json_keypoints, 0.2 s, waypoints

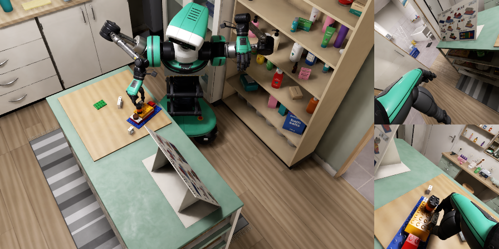R 532 -265 93, 13 16 -98, 75 -66 0, 18, tips 15 23 124, 15 66 125, 6 45 63, -10 43 56, -22 42 51. L 421 276 276, 1 0 -100, -100 0 -1, 96, tips 15 12 123, 21 -106 124, 4 -106 125, -13 -107 122, -28 -104 102. Base. Camera 1761 -92 1412, -63 5 -78, 6 100 1
{"right": {"points": [516.5, -283.5, 210.6, 518.3, -252.3, 93.2, 546.5, -277.3, 93.1], "thumb": [14.9, 22.7, 124.4], "index": [14.9, 65.9, 125.5], "middle": [6.3, 45.0, 62.7], "ring": [-9.9, 42.9, 55.6], "little": [-22.2, 41.8, 51.0]}, "left": {"points": [420.3, 275.4, 395.9, 363.1, 275.8, 275.5, 479.1, 276.0, 276.3], "thumb": [15.1, 12.1, 123.0], "index": [21.1, -105.7, 124.2], "middle": [4.0, -106.2, 125.3], "ring": [-12.5, -106.9, 121.5], "little": [-28.1, -104.4, 102.2]}, "base": [0.0, 0.0, 0.000]}

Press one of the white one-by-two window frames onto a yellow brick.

{"right": {"points": [516.6, -283.0, 211.9, 518.2, -251.7, 94.4, 547.0, -277.3, 94.3], "thumb": [14.9, 21.9, 124.4], "index": [14.9, 67.4, 125.4], "middle": [6.3, 44.6, 62.9], "ring": [-9.9, 43.0, 55.3], "little": [-21.8, 41.8, 51.0]}, "left": {"points": [420.1, 275.5, 396.4, 362.9, 275.7, 276.0, 478.8, 275.9, 276.8], "thumb": [15.1, 12.0, 123.1]}}
